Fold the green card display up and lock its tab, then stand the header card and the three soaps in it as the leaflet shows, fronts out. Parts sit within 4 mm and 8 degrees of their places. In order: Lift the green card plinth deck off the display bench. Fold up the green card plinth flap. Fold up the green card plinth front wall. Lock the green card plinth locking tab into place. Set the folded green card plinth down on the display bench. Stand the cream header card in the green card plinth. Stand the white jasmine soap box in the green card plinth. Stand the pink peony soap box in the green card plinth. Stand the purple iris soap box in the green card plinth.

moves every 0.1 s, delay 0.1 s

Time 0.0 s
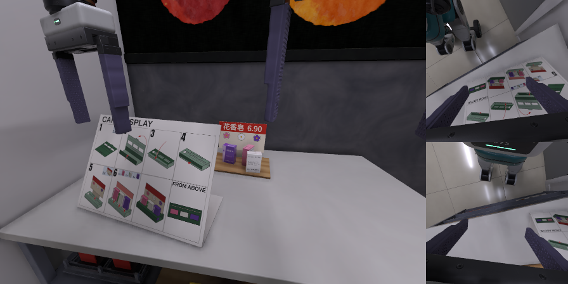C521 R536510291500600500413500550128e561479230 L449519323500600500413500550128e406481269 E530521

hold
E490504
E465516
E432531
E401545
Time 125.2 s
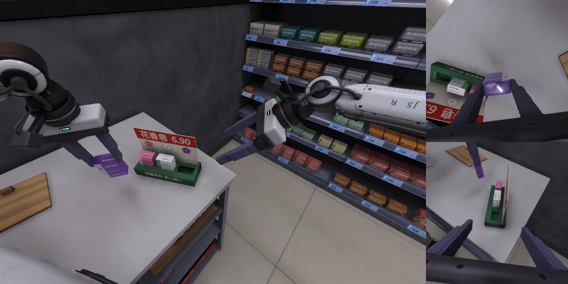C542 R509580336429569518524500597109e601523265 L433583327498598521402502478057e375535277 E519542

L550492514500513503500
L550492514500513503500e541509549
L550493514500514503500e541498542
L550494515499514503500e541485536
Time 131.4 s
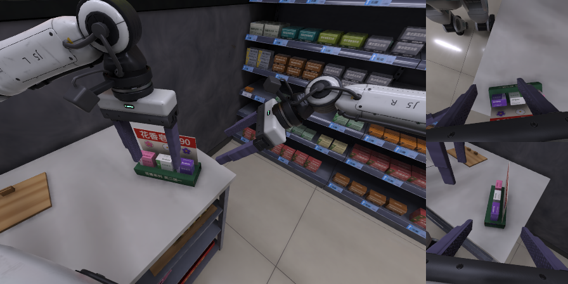C542 R509581336429568517524500597109e601523265 L469572314500600500402500521089e398527304 E519542

hold
hold
hold
hold
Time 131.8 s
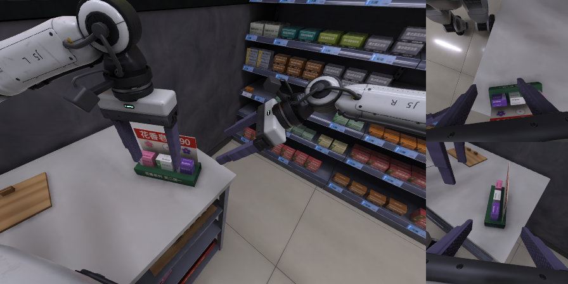C542 R509581336429568517524500597109e601523265 L469572314500600500402500521089e398527304 E519542

done
